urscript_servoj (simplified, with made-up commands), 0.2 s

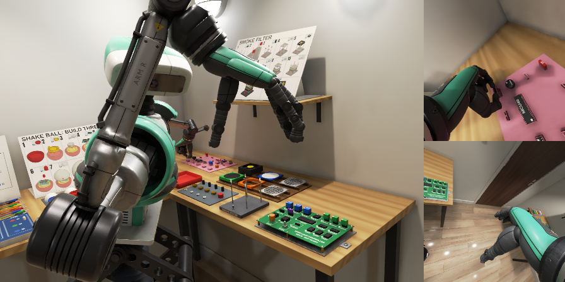R joints -21 80 95 117 99 -115 18, 299 -434 384, 0 -1 -100, 100 0 0, 96, tips 15 -12 123, 21 106 124, 4 106 125, -13 107 122, -28 104 102. L joints 90 116 -102 79 57 -69 97, 145 818 23, -1 3 -100, 51 -86 -3, 7, tips 18 -31 107, 18 -61 108, 7 -45 64, -10 -42 58, -21 -41 52. Torso joints 195. Base. Camera 216 -901 486, 4 98 -21, 99 -6 -9
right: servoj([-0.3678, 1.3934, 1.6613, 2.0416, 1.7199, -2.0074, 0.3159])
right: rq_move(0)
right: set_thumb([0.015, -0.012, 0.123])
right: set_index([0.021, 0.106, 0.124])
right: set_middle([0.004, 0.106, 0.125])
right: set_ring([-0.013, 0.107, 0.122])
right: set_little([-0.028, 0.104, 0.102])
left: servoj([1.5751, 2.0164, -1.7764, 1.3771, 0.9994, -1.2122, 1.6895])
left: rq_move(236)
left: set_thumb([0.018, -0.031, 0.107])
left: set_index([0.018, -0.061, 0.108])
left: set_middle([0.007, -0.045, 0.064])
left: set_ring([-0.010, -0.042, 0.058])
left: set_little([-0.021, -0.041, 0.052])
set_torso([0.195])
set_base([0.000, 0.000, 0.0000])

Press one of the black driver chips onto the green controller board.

right: servoj([-0.3677, 1.3924, 1.6614, 2.0414, 1.7196, -2.0073, 0.3148])
left: servoj([1.5608, 2.0583, -1.6785, 1.4326, 0.9999, -1.2891, 1.6478])
left: rq_move(255)
left: set_thumb([0.018, -0.034, 0.105])
left: set_index([0.019, -0.057, 0.106])
left: set_ring([-0.010, -0.041, 0.059])
